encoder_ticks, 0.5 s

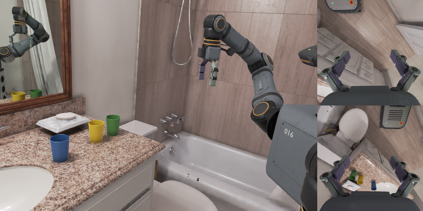R joints 38 127 111 137 -114 18, 260 -386 299, 0 0 -100, 0 100 0, 106. L joints 1 138 116 136 -71 18, 401 337 127, 0 0 -100, 0 100 0, 106. Torso joints 567. Camera 660 517 484, -22 -93 -29, -98 20 8
2483,3495,3306,3602,746,2251,106,2056,3623,3370,3591,1236,2253,106,567

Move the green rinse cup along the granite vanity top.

2496,3462,3320,3585,736,2273,106,2050,3610,3377,3575,1242,2263,106,591
